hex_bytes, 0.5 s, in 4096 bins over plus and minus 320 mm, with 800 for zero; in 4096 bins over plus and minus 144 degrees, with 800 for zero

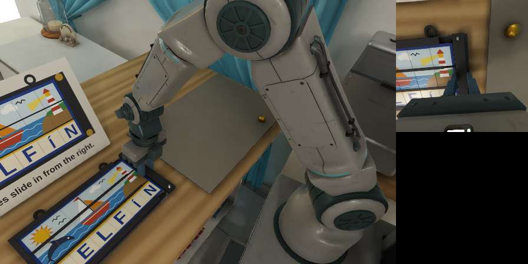R -89 599 463, -3 100 2, 59 0 81, 24. Camera 626, 6 70 72, 100 -9 0

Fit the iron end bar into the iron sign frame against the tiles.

8028007EA804802800B19
